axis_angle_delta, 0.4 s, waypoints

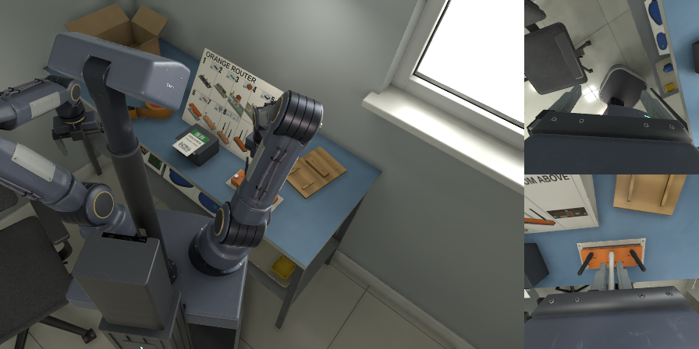R 368 -230 126, 0 0 -100, -53 -85 0, 17. L 279 299 213, 0 0 -100, 41 -91 0, 110. Base. Camera -443 -239 1119, 62 0 -79, 11 -99 8

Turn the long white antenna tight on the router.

right position: 0.0 0.0 0.0; rotation: -0.01 -0.01 1.00 17.6; gripper: 0.7
left position: 0.0 0.0 0.0
base: 0.0 0.0 0.0
